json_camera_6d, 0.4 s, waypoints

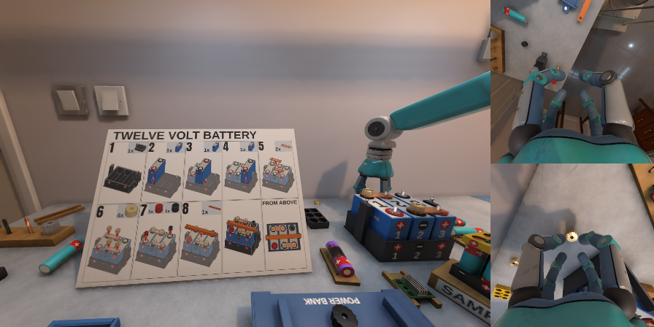R 394 108 515, 0 97 24, -3 24 -97, 31, tips 0 -23 124, 22 0 123, 0 22 123, -22 0 123. L -375 -17 56, 0 97 25, 95 8 -30, 31, tips 0 23 123, 23 0 123, 0 -22 123, -23 0 123. Base. Head -20 14. Camera 281, 0 -97 -25
{"right": {"position": [0.394, 0.108, 0.515], "rotation": [1.000, 0.004, -0.030, -0.030, 0.241, -0.970], "gripper": 0.031, "thumb": [0.000, -0.023, 0.124], "index": [0.022, 0.000, 0.123], "middle": [0.000, 0.022, 0.123], "ring": [-0.022, 0.000, 0.123]}, "left": {"position": [-0.375, -0.017, 0.056], "rotation": [0.312, -0.236, 0.920, 0.950, 0.079, -0.301], "gripper": 0.031, "thumb": [0.000, 0.023, 0.123], "index": [0.023, 0.000, 0.123], "middle": [0.000, -0.022, 0.123], "ring": [-0.023, 0.000, 0.123]}, "base": [0.000, 0.000, 0.000], "head": [-0.351, 0.249]}

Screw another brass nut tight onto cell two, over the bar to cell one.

{"right": {"position": [0.394, 0.143, 0.526], "rotation": [1.000, 0.004, -0.029, -0.029, 0.242, -0.970], "gripper": 0.031, "thumb": [0.000, -0.023, 0.124], "index": [0.022, 0.000, 0.123], "middle": [0.000, 0.022, 0.123], "ring": [-0.022, 0.000, 0.123]}, "left": {"position": [-0.375, -0.017, 0.056], "rotation": [0.312, -0.236, 0.920, 0.950, 0.078, -0.302], "gripper": 0.032, "thumb": [0.000, 0.022, 0.123], "index": [0.022, 0.000, 0.123], "middle": [0.000, -0.022, 0.123], "ring": [-0.022, 0.000, 0.123]}, "base": [0.000, 0.000, 0.000], "head": [-0.350, 0.249]}
